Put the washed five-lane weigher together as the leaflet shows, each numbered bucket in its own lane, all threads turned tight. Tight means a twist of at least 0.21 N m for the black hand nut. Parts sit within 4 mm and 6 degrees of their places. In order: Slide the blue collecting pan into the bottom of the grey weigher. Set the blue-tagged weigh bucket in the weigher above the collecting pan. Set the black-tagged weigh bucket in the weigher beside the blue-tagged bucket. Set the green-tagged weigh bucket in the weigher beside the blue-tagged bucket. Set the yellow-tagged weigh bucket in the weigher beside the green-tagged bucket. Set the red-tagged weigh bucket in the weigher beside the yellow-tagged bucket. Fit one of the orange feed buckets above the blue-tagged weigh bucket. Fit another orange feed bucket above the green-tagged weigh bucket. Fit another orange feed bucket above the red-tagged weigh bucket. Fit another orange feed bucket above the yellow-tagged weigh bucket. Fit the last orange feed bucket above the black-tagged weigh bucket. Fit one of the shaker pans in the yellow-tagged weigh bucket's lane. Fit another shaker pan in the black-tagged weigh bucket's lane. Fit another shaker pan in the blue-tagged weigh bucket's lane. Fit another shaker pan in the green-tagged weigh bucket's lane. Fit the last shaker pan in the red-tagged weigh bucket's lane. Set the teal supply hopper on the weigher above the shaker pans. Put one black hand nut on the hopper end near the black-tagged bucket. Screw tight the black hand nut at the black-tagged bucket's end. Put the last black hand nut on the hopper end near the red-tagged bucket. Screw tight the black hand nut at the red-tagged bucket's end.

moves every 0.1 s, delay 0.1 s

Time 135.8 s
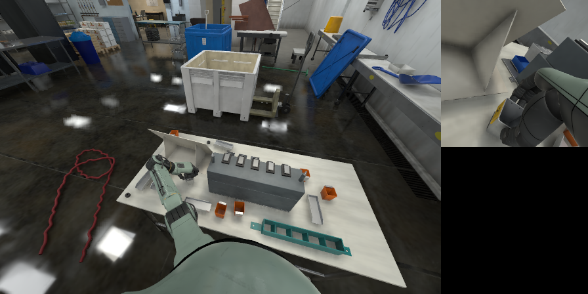C545 R453702388510599505592490538050t519521649i530590650m508590650r487549572e470641299 E515545

R500481500
R500467499502500500500r500501497
R499454499504501500500
R499445499507501499500
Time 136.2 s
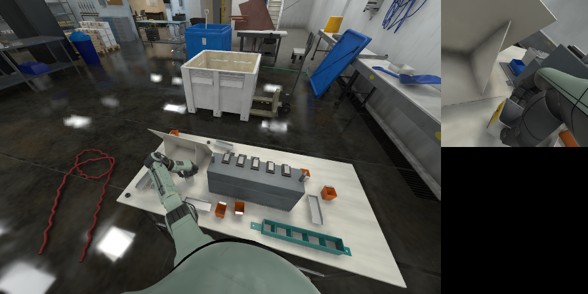C545 R453694388509599506592489538050t520521649i531590650m508590650r487550569e470642298 E515545

R501440500509501499500
R504439501511502499500
R506439503513502498500
R510440506513502497500
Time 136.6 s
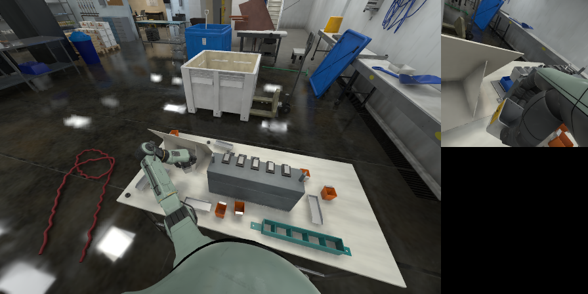C545 R454665389510597522593483533050t520521649i531590650m508590650r487551568e469643296 E515545

R515441508513502497500
R521444511513502498500
R525447513513503498500
R529449515513503498500
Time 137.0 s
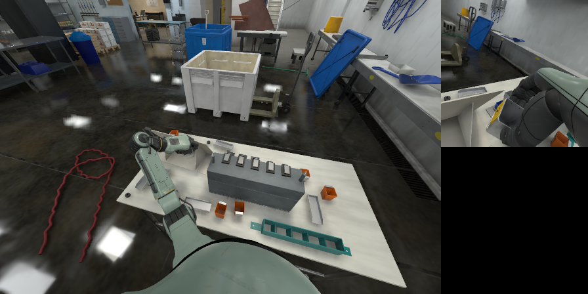C545 R460642393514592538593475528050t519521649i531590650m508590650r487551568e469642298 E515545

R533452517512503497500
R536457518510503497500
R540459519509503498500
R544462520509504498500
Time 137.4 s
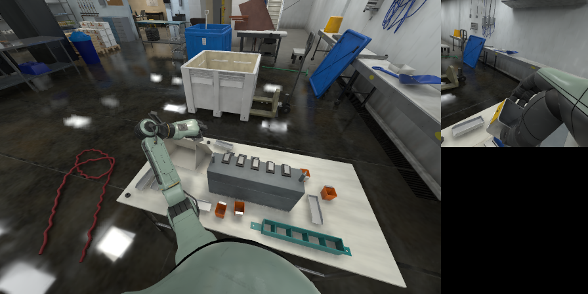C545 R474621401518583552593468519050t519521649i531589650m508590650r487551568e472639304 E515545

R546466521507504498500
R549470521505504498500
R551474520504505499500
R553477519503505499500
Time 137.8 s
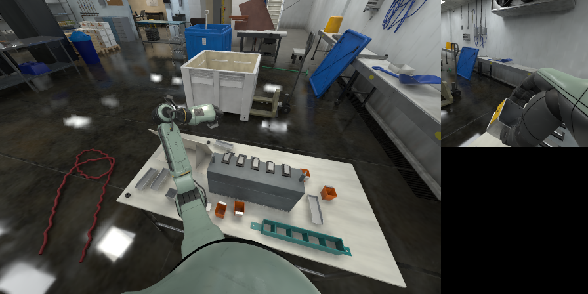C545 R495605410523578559593464510050t519521649i531589650m508590650r487551568e479634313 E515545

R555481518501505500500
R557487516499506501500
R559491515497506501500
R560497512495507502500
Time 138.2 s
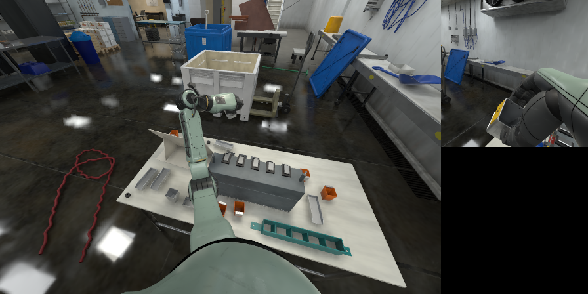C545 R519597419528577557594465502050t519521649i531589650m508590650r487551568e490627322 E515545

R560503509494508503500
R559511505492508504500
R557519501489509505500
R553527496488509506500
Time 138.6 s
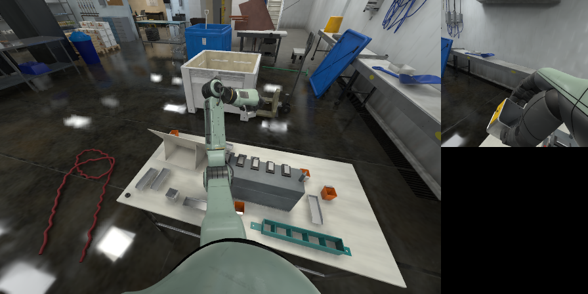C545 R546599423530584546595469494050t519521649i531589650m508590650r487551568e504619329 E515545

R548534492488509507500
R541541487487509508500
R534547484487509508500
R526551483489508508500
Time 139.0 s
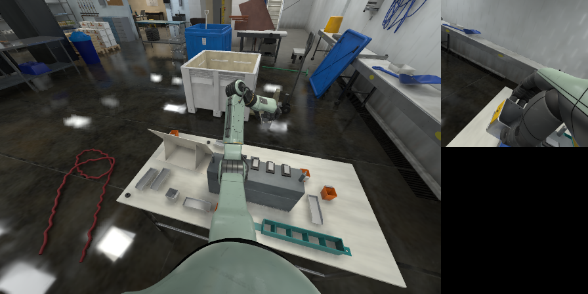C545 R567614419526593525596477486050t519521649i531589650m508590650r487551568e516614332 E515545

R520553482490507507500
R515555483491506507500
R512557484493505506500
R508558486494504505500
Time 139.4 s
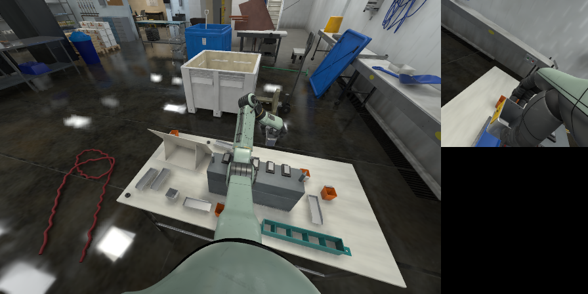C545 R577639410516598507597486479050t519521649i531589650m508590650r487551568e523617329 E515545

R505558488495503504500
R502553492497502502500
R501548494499502502500
R501535496499501501500
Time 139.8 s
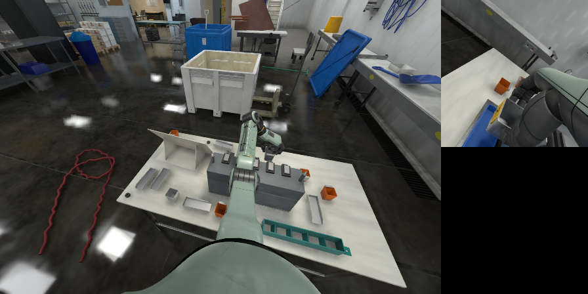C545 R579667405510599498596490474050t519521649i531589650m508590650r487551568e526623325 E515545

R500522497
R500510499
hold
hold
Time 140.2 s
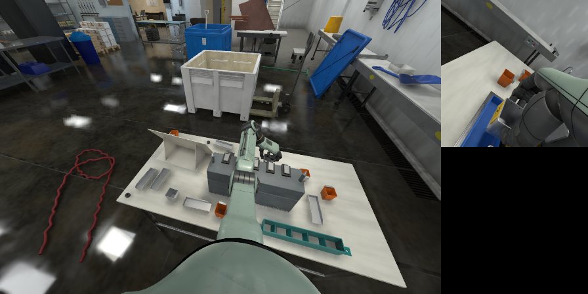C545 R580676404510599497596490474050t519521649i531589650m508590650r487551568e526623325 E515545

hold
hold
R499500499t502516498m499493499r500501500
R499501497
R498501495500501501500
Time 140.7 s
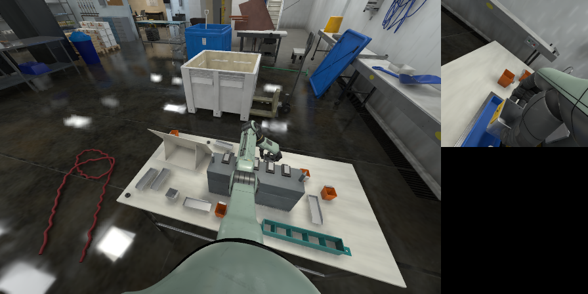C545 R580676404510600498596490474050t520521649i531589650m508590650r487551568e526623325 E515545

R498501494
R499501495
R499502495
R499502495
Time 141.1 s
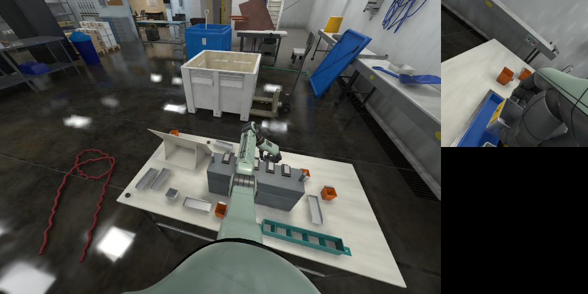C545 R579677402509600498596491473050t520521649i531590650m508590650r487552568e525626323 E515545

R499503497501500500500
R499504499
R500505499
R500505499
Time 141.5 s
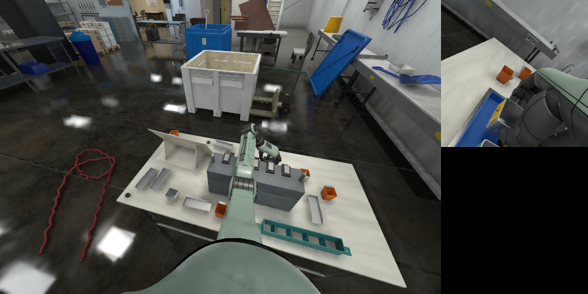C545 R578679400509600499596491473050t520521649i531590650m508590650r487552568e525628321 E515545

R500505499
R500505500
R500505500t500516497m500493498
R500505500
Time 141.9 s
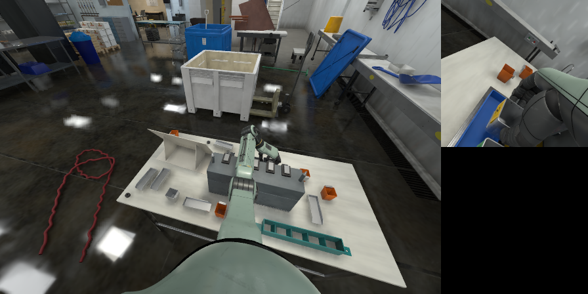C545 R579681400509600498596491473050t520521649i531590650m508590650r487552568e525629321 E515545

R499505500
R499503500
hold
hold
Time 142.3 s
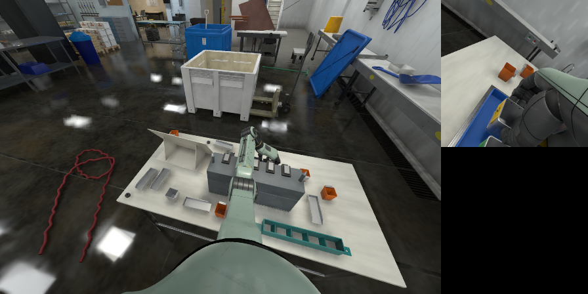C545 R578683400509600499596491473050t519521649i531590650m508590650r487552568e525629321 E515545

R500500499t501511498i499494499m500495499
Rt500503500i500498500m500498500
Rt500499500i500501500m500501500
R500500500
Ri500501500m500501500
Rt500499500i500501500m500501500
